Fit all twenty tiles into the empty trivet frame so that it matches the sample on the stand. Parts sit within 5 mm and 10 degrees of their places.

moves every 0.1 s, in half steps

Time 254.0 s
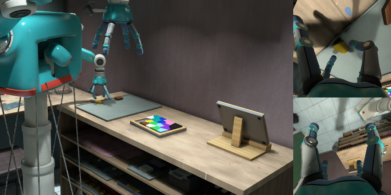C516 R479540523500600500537500593126t500427623i572500623m500572623r428500623e411508514 L439655782500600500569500573049t500531623i595500610m500469623r408500612e374573766

L500498500
hold
hold
hold
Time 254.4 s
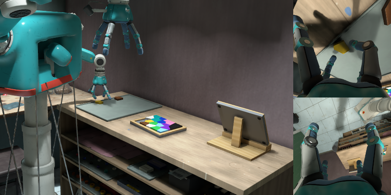C516 R479540523500600500537500593126t500427623i572500623m500572623r428500623e411508513 L439655782500600500569500573049t500531623i595500610m500469623r408500612e374573766

hold
hold
L500498500
hold
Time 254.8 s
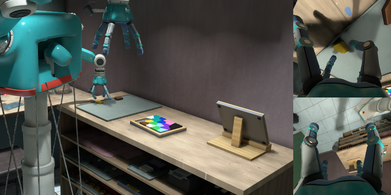C516 R479540523500600500537500593126t500427623i572500623m500572623r428500623e411508513 L439655782500600500569500573049t500531623i595500610m500469623r408500612e374573766

hold
L499512493t500495500m500505500e497524487
L500526487e495544475
L499532488m500505500e499540479
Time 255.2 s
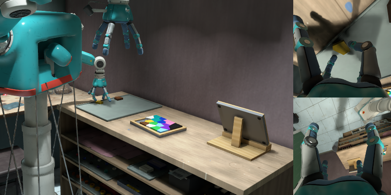C516 R479540523500600500537500593126t500427623i572500623m500572623r428500623e411508513 L439659780500600500569500573041t500527623i595500610m500472623r408500612e373578763

L499528497t500495500m500505500
L500516500t500495500m500505500
L500504500m500505500
Lt500495500m500506500
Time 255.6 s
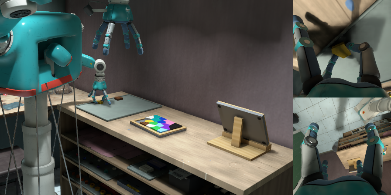C516 R479540523500600500537500593126t500427623i572500623m500572623r428500623e411508514 L439662780500600500569500573032t500522623i595500610m500477624r408500612e374580762

L498496499t500497500m500503500
L498482499t500497499i500500499m500505498r497500497
L501468498500504500500t500497498i498500501m500506497r498500499
L510464489501520498500t500495498i498500502m500508497r499500500
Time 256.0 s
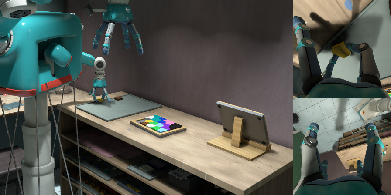C516 R479540523500600500537500593126t500427623i572500623m500572623r428500623e411508514 L439658779500600500571500571030t500522623i592500612m500478623r408500612e373579763

L522466478501538498500i499500501
L540472460503558499500r501500501
L552476445503570499500i499500500
L555482438503574499500
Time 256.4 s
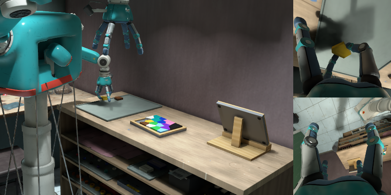C516 R479540523500600500537500593126t500427623i572500623m500572623r428500623e411508514 L448653770501600502594498533030t500521623i590500613m500478623r409500613e378574768

L555484438503576499500t500494498i499500501m500508497r501500501
L558488437504576500500i495500503m500509497
L558490437504576502500r502500501
L558490437504576502500i496500502r502500501
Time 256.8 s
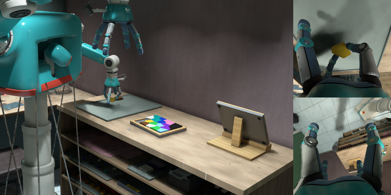C516 R479540523500600500537500593126t500427623i572500623m500572623r428500623e411508514 L461651756502600504597499476029t500521623i586500616m500478624r411500614e392572774

L557492435502576501500i496500502
L556494437504574502500r504500502
L557494435504576500500r505500503
L556494437504574500500e597492504
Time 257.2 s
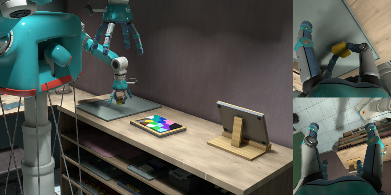C516 R479540523500600500537500593126t500427623i572500623m500572623r428500623e411508514 L473650743504600505569501428029t500521623i583500618m500479624r415500616e411572777

L556496437504574502500e596498496
L558496437505576503500e592512486
L556498437505576503500
L555498438505574503500
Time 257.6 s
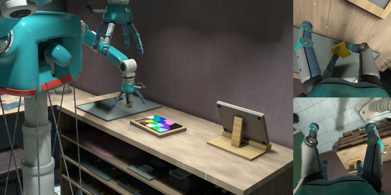C516 R479540523500600500537500593126t500427623i572500623m500572623r428500623e411508513 L486650729505600507520506402029t500521623i583500618m500479624r416500617e431573775

L556500437505576503500
L556502437505576503500
L556504437505576503500
L556506437507576504500e567532451
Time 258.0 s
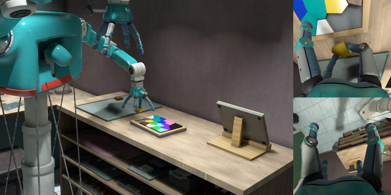C516 R479540523500600500537500593126t500427623i572500623m500572623r428500623e411508513 L498651716507599508464510407029t500521623i583500618m500479624r416500617e448578767

L554508442507572504500e561530450
L541514454505560503500e547524456
L527516469504544502500
L511508483502524501500
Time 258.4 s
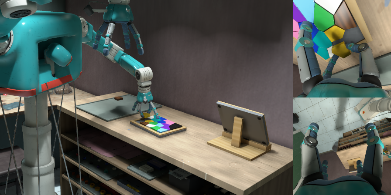C516 R479540523500600500537500593126t500427623i572500623m500572623r428500623e411508513 L507654707508599509431512429029t500521623i583500618m500479624r416500617e458583758

L502500496
hold
hold
hold
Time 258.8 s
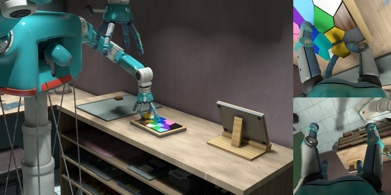C516 R479540523500600500537500593126t500427623i572500623m500572623r428500623e411508513 L507654707508599509430512430029t500521623i583500618m500479624r416500617e459584757

hold
hold
hold
hold
